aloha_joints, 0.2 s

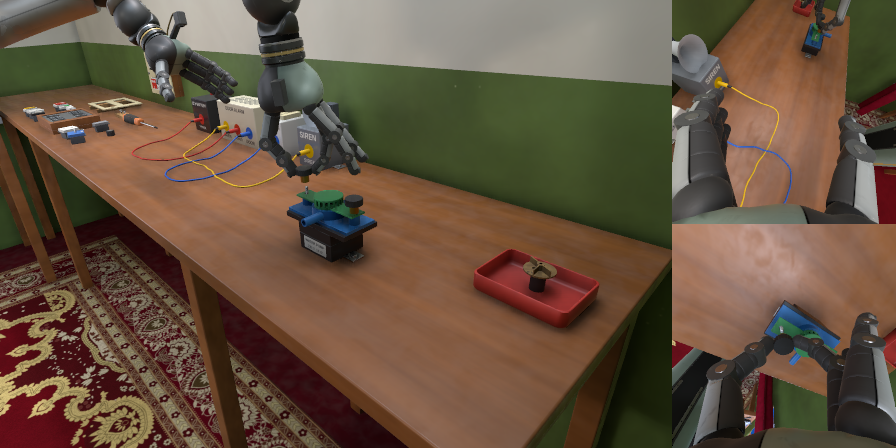R joints 132 6 -130 105 -51 28 -131, 509 -45 122, 8 -6 -99, 72 -69 10, 20, tips 0 -20 144, 23 85 142, 0 17 146, -23 79 145. L joints 20 81 -4 109 -69 37 148, 486 319 190, 24 -77 -59, -93 -37 10, 126, tips 0 76 145, 23 -74 147, 0 -74 147, -23 -74 147. Torso joints 613. Base. Camera 198 -604 335, 49 75 -44, 82 -56 -5
[0.346, 1.419, -0.078, 1.895, -1.197, 0.641, 2.575, 1.00, 0.000, 0.076, 0.145, 0.023, -0.074, 0.147, 0.000, -0.074, 0.147, -0.023, -0.074, 0.147, 2.307, 0.101, -2.273, 1.840, -0.884, 0.485, -2.295, 0.16, 0.000, -0.020, 0.144, 0.023, 0.085, 0.142, 0.000, 0.017, 0.146, -0.023, 0.079, 0.145, 0.613, 0.000, 0.000, 0.000]

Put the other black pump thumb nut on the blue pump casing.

[0.344, 1.419, -0.077, 1.896, -1.196, 0.641, 2.575, 1.00, 0.000, 0.076, 0.145, 0.023, -0.074, 0.147, 0.000, -0.074, 0.147, -0.023, -0.074, 0.147, 2.301, 0.104, -2.274, 1.836, -0.882, 0.480, -2.311, 0.04, 0.000, -0.010, 0.142, 0.023, 0.089, 0.140, 0.000, 0.002, 0.140, -0.023, 0.078, 0.145, 0.613, 0.000, 0.000, 0.000]
